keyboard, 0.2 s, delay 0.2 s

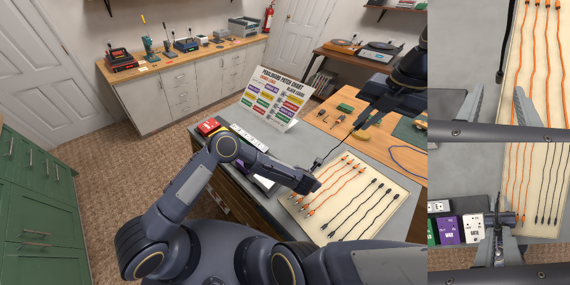R 417 273 299, 11 99 9, 65 0 -76, 10. L 436 618 312, 58 68 45, 61 0 -79, 40. Base. Camera 688, 0 77 64, 100 0 0

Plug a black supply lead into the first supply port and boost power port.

R> x10 L> w1
